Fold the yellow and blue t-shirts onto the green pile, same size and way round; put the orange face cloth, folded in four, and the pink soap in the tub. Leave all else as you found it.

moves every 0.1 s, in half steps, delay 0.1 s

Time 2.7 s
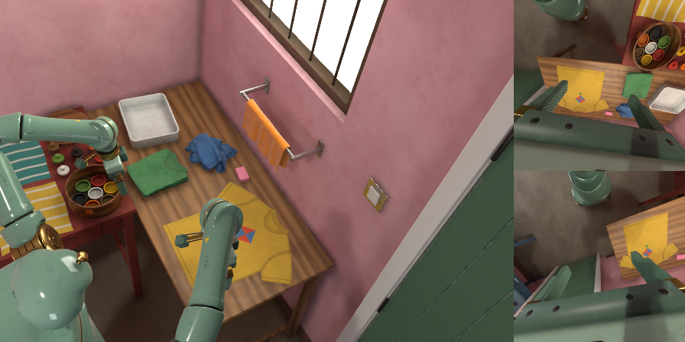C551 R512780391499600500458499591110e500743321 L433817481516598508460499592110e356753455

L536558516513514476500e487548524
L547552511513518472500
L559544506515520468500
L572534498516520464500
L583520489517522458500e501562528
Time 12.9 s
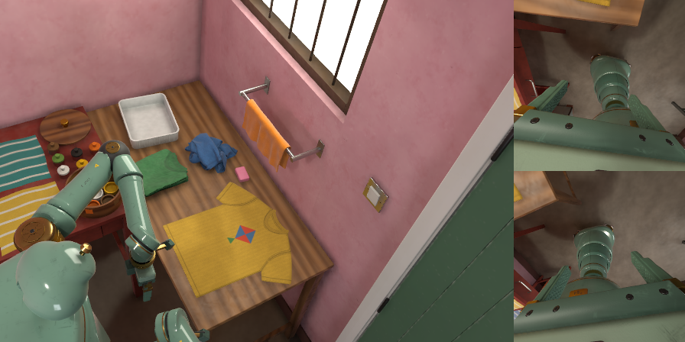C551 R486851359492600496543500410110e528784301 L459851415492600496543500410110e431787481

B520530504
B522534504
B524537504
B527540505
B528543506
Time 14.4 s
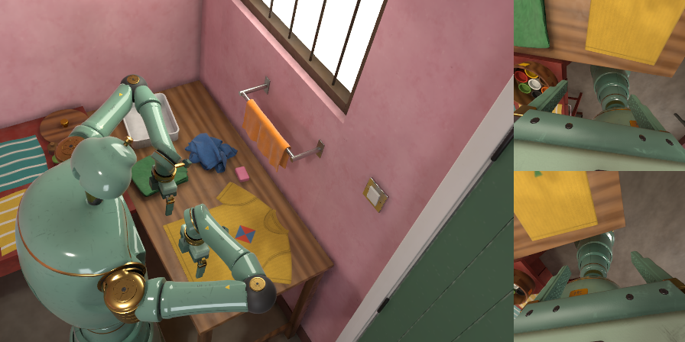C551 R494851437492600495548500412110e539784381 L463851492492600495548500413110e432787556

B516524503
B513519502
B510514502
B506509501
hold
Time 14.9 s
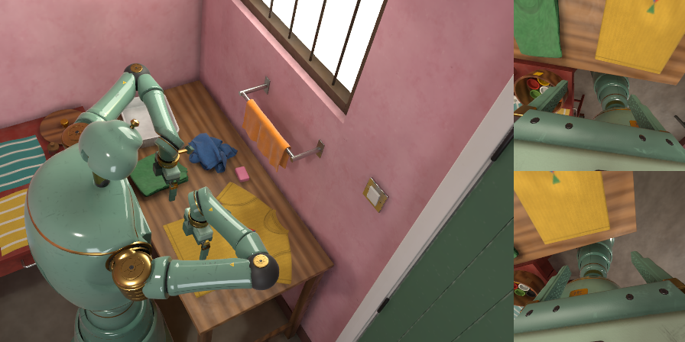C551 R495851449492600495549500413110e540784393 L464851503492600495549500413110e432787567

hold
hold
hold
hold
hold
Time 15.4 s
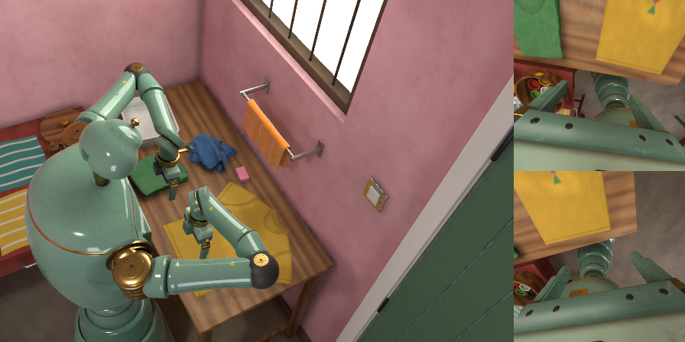C551 R495851449492600495549500413110e540784393 L464851503492600495549500413110e432787567

hold
hold
R500506500e502512500 L500506500e500512502
R500518500e504528502 L500518500e502532504
R500530500e508542503 L500530500e505548506
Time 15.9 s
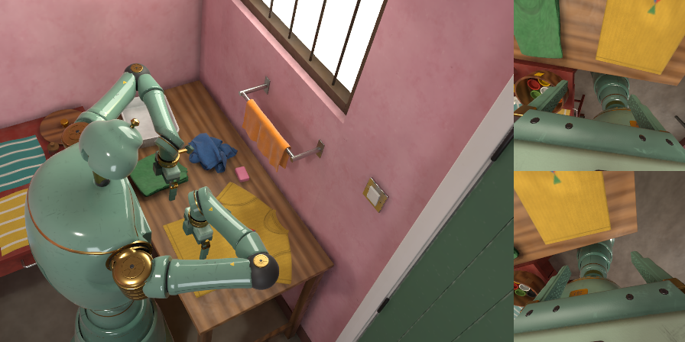C551 R494853448492600495549500413110e540787393 L464853503492600495549500413110e432790567

R500540500e511554505 L500542500e509556507
R500550500e513564507 L500550500e511564507
R500556500e513566507 L500554500e511568507
R500550500e511558507 L500550500e511562507
R500542500e511552507 L500544500e511554507
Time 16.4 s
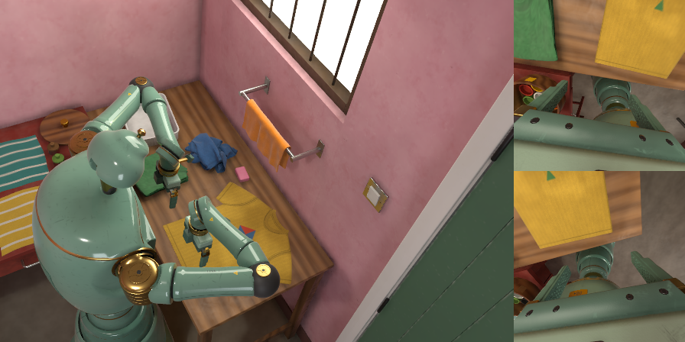C551 R495866448492600495549500413110e543802395 L464866503492600495549500413110e435807569

R500540500e511552507 L500542500498500502500e511552507
R500542500e511552509 L502544500e511554507
R498544500500500502500e511552509 L504548502498500502500e511554507
R498542500e513552509 L502552502498500504500e513554507
R500542500e513552511 L502552502498500504500e513554507
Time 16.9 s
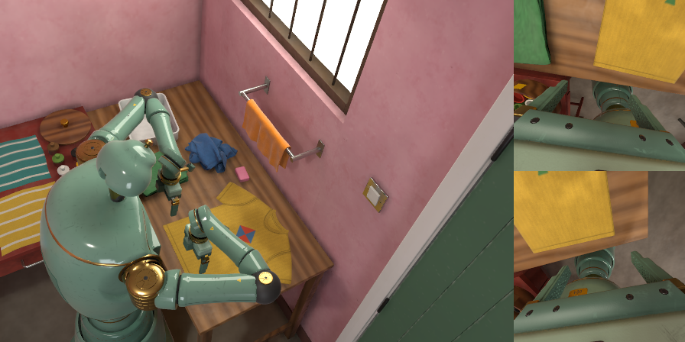C551 R495877449491600495549500413110e547816397 L465879504490599494549500413110e438821571

R500542500e513554513 L504552502498500504500e513554507
R500540498e513552513 L504548502496500504500e513552507
R498542498e513556513 L504552502496500504500e513556509
R498544498e514558515 L504554502496500504500e513558509
R500542500e514556517 L504552502498500504500e515556508
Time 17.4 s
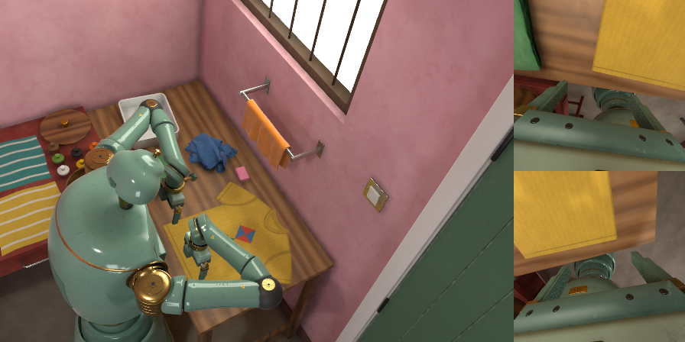C551 R495889448491600495549500413110e550831400 L466893504485599491549500413110e441836573

R500532500e514550517 L502540502498500504500e515550508
R498518500500500498500e510544515 L500526502e511534507
Re505532509 L500510500
hold
R498502498
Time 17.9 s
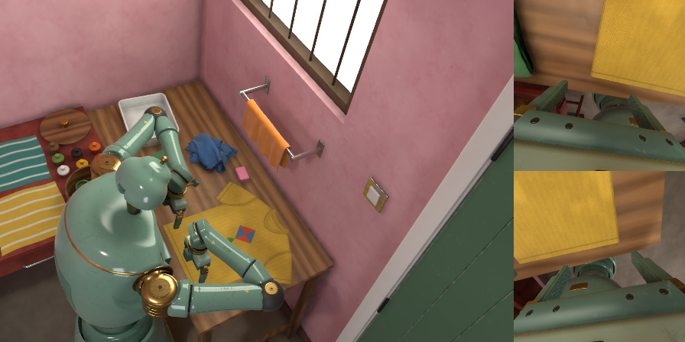C551 R495893449492600495549500413110e552840403 L466899504484598491549500413110e444843574

hold
hold
R500512498500500502460 L500510498500500500460
R501526494500500502460 L497522494500500500460
R505544489498500502460 L499534492500500500462
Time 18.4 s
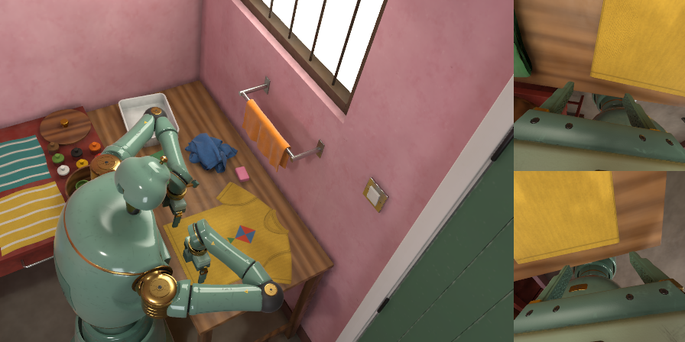C551 R495896448491600495549500413074e552842402 L466901504484598491549500413070e444844574

R507554487498502504477 L499542490500500498500
R505558487498502504500 L499546488502502496500
R505558487498502504500 L499548488
R507560487498500504500 L501548490
R507558487498500504500 L501546490500500498500
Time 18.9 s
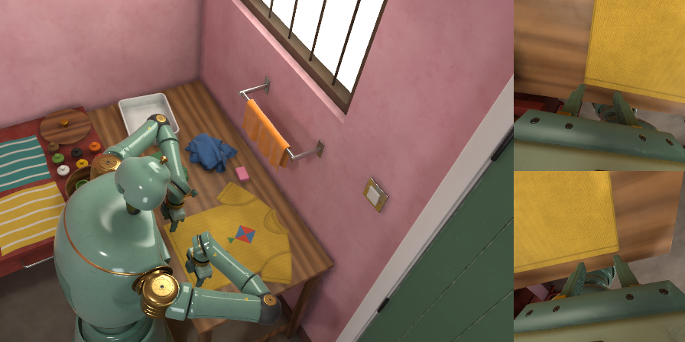C551 R496912445487599493548500412051e552852395 L466913501485598492548500412051e447852572

R505546489498500502500 L499536490
R501534494 L497526492
R502518498500500500500 L498514496
R500506498
hold
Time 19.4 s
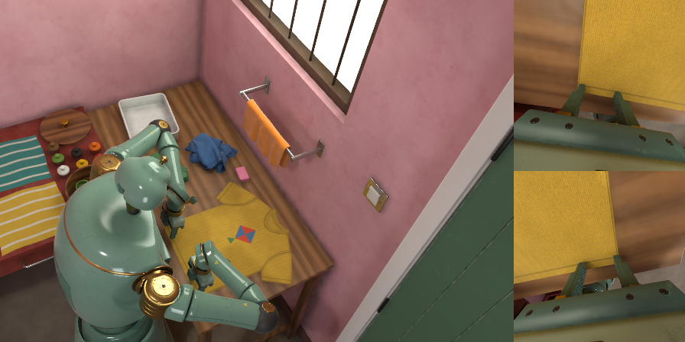C551 R497920443486599492548500412051e551856392 L466920500486599492548500412051e447856570

L500498500
hold
R500500500 L500502500
R498502500 L498504498
R498504500 L498504498
R498506498 L498504498
hold
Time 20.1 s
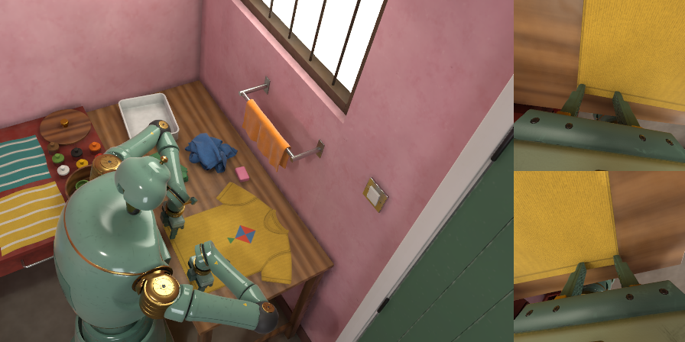C551 R497920443486599492548500412051e551856393 L466920500486599492548500412051e447856570

R500504498 L500504500
R500504500 L500504500
R498504500 L498504500
R498504500 L498504498
R498504498 L498504498
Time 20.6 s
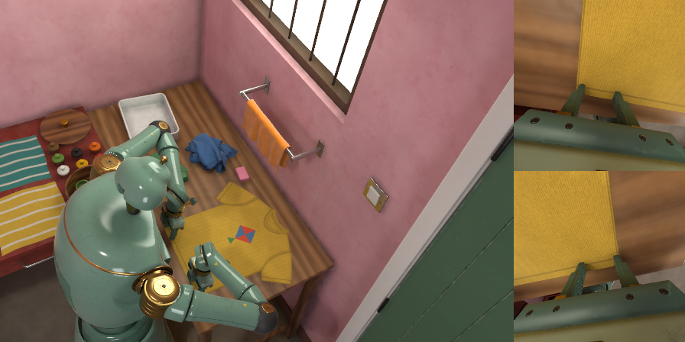C551 R497922443486599492548500412051e550857393 L466922500486599492548500412051e447857570

R498504498 L500504500
R498506498 L498506500
L498504500
R498504498
hold
hold
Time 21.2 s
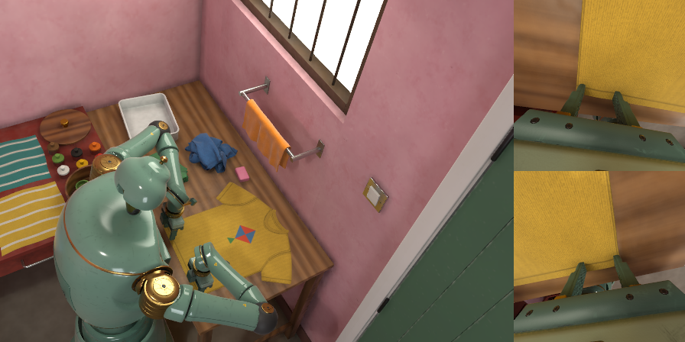C551 R497922443486599493548500412051e550857392 L466922500486599492548500412051e447857570

hold
R496504502498500500490 L500504496500500500490
R495504507498500500490 L503504492500500500490
R493504511500500500490 L505502489500500500490
R491504513500500502490 L506504485500500500490
R491504513500500502490 L506504485500500500490
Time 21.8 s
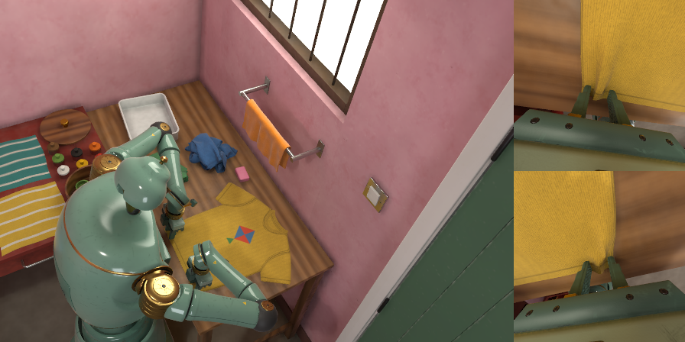C551 R496922445486599492548500412031e550858395 L467922498486599492548500412031e450858569

R493504513500500500490 L507504487500500500490
R495504509500500500490 L505504491500500500490
R495504507500500500490 L503504494500500500490
R496504504500500500494 L501504494500500500494
R498504502500500500495 L502504496500500500494
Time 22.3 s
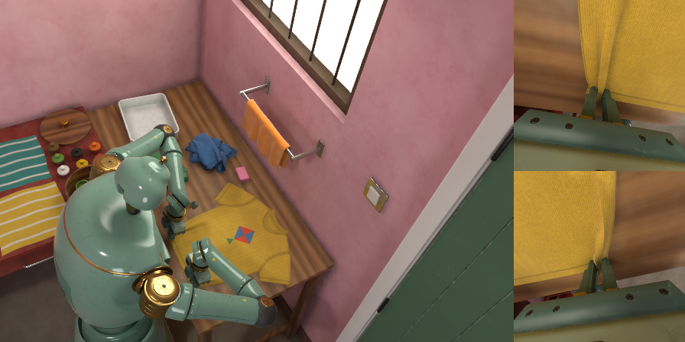C551 R494922447486599492548500412004e550858398 L468922495487599492548500412004e452859567

hold
hold
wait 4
R502490502500500502500 L502490502500500502500
R506474503498500502500 L505474506498500504500
R511454505498500504500 L509454507498500504500
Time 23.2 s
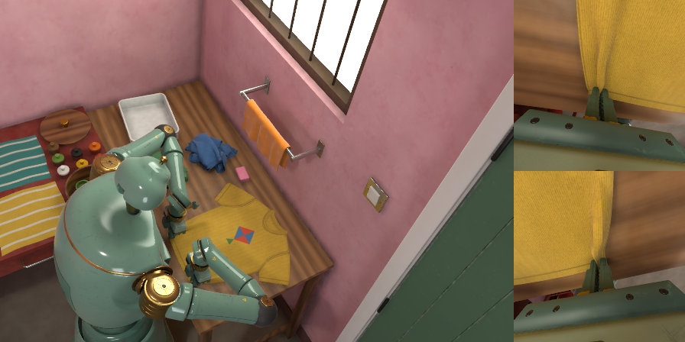C551 R495919448485599492548500412004e550857398 L469919496485599492548500412004e453857567

R513440505496500504500 L511440507498500504500
R513434505496500504500 L513434507499500506500
R513432505496500504500 L513434507497500506500
R511432505 L511434507
R511432505500500500500 L509434507500500500500
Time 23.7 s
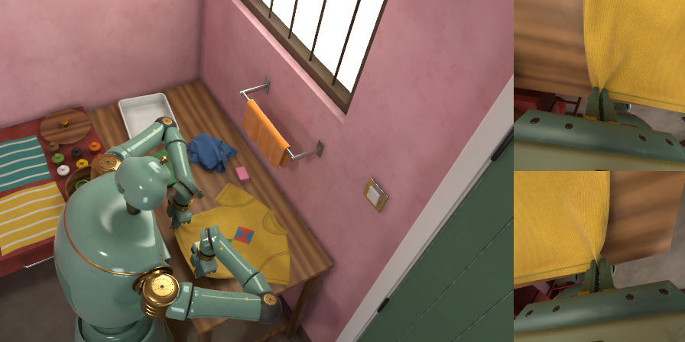C551 R499902449482598490548500412004e552847397 L472902498482598490548500412004e453847569

R509432505 L509432507502500498500
R508432503500500498500 L507432505
R508434503500500498500 L507432505502500500500
R506434503502500498500 L507432505502500500500
R504432502 L506432503502500498500
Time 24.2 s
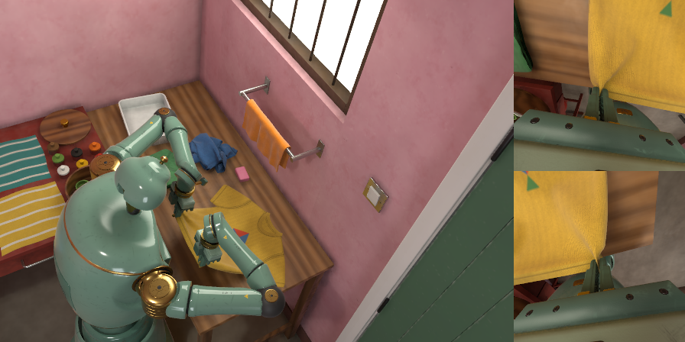C551 R501884451484598491548500412004e553836397 L474884499483598491548500412004e454836569

R504432500500500498500 L502434502502500498500
R500432500502500496500 L498434500504500498500
R496432498 L496434498504500498500
R492434497502500496500 L492432499502500496500
R489434495502500496500 L490432497502500496500
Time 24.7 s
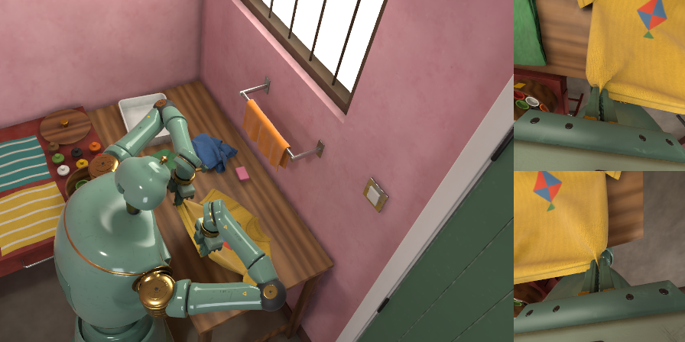C551 R501866450486599493548500412004e552824398 L474866499487599493548500412004e454825568

R487434495502500496500 L488434497504500496500
R489432495502500496500 L487434495504500498500
R489432495502500496500 L489434495504500498500
R489432495502500496500 L490432497504500496500
R489434495502500496500 L490432497
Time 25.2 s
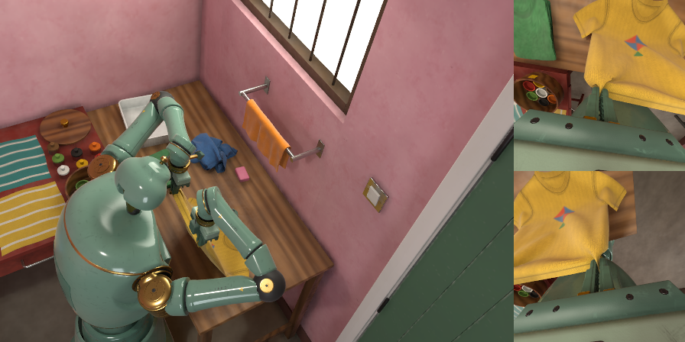C551 R498848449490599495548500412004e548812399 L471848498491599495548500412004e452813566

R489434495502500496500 L490434497502500498500
R490432497 L492434497502500498500
R490432497502500498500 L492432497502500498500
R490432497 L492432497
R492432497500500498500 L490432497502500498500
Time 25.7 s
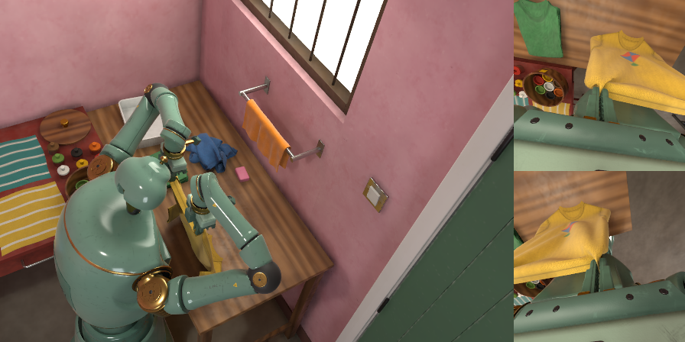C551 R496830449493600497548501412004e543800398 L469830498493600496548500412004e448801562

R492432497500500496500 L492432497
R492434497 L492434497
R492446497502500498500 L494446497502498500500
R496462498 L496462496
R498480498 L498480498
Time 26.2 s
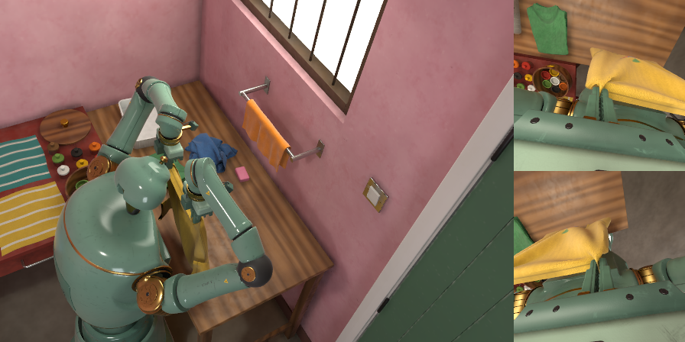C551 R494815448495600498548500412004e536790397 L467815497494600497548500412004e443791557

hold
hold
hold
hold
hold
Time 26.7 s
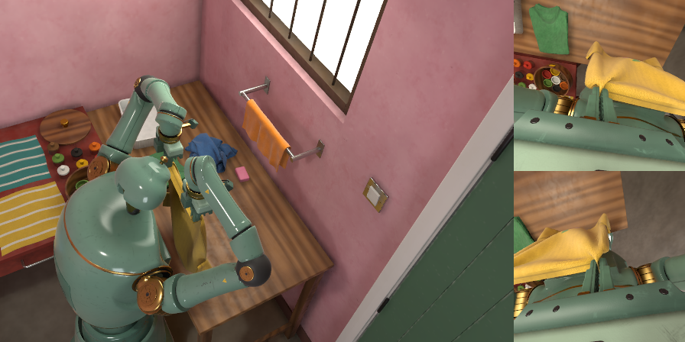C551 R494814448495600498548500412004e536789397 L467814497494600497548500412004e443790557

hold
hold
hold
hold
hold
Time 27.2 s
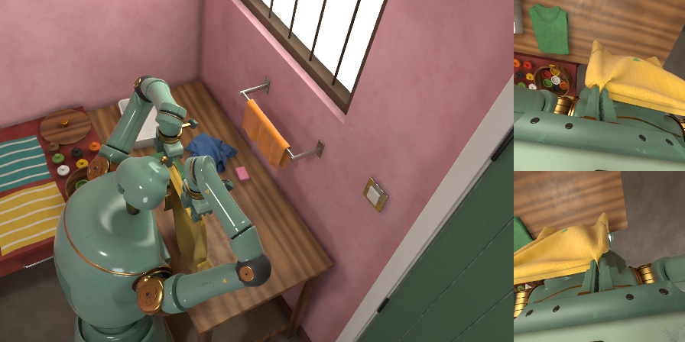C551 R494814448495600498548500412004e536789397 L467814497494600497548500412004e443790557

hold
hold
hold
hold
hold
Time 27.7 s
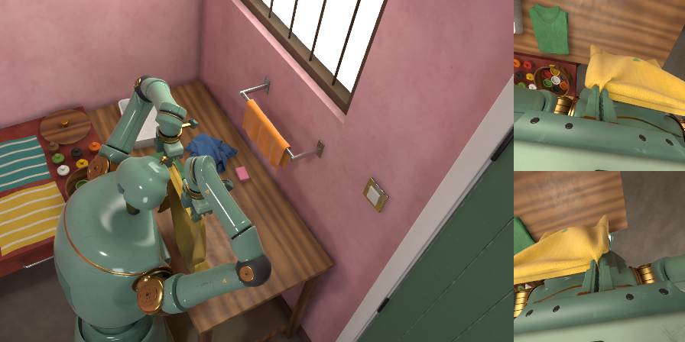C551 R494814448495600498548500412004e536789397 L467814497494600497548500412004e443790557

hold
hold
hold
hold
hold
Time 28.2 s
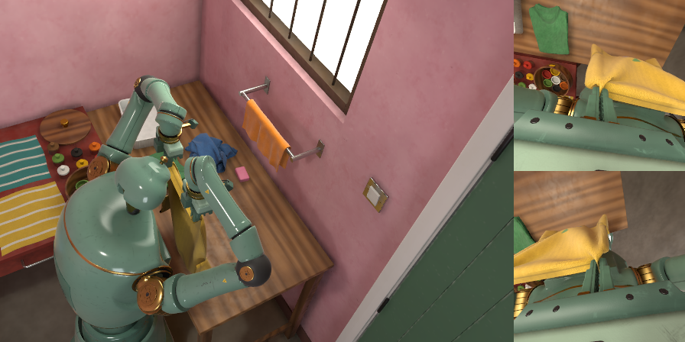C551 R494814448495600498548500412004e536789397 L467814497494600497548500412004e443790557

hold
hold
hold
hold
hold
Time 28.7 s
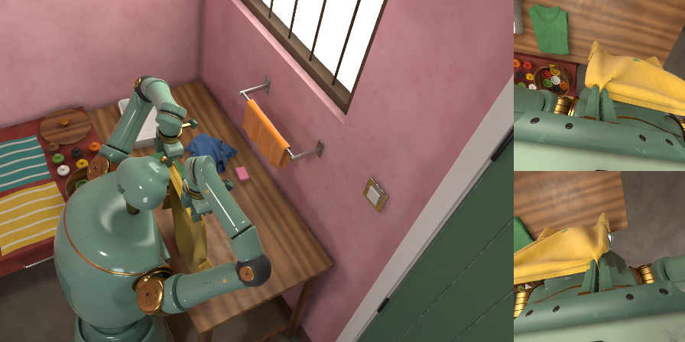C551 R494814448495600498548500412004e536789397 L467814497494600497548500412004e443790557

hold
hold
hold
hold
hold
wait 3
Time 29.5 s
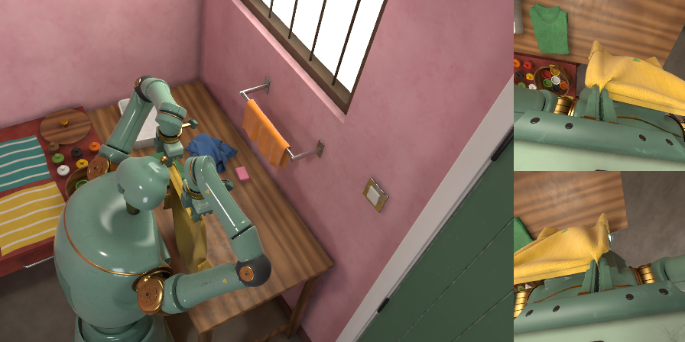C551 R494814448495600498548500412004e536789397 L467814497494600497548500412004e443790557

hold
hold
hold
hold
hold
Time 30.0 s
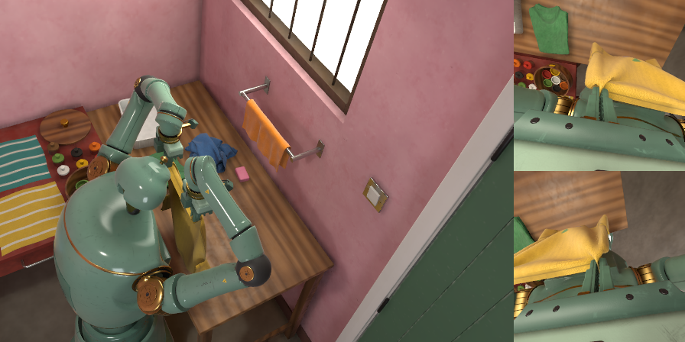C551 R494814448495600498548500412004e536789397 L467814497494600497548500412004e443790557

hold
hold
hold
hold
hold
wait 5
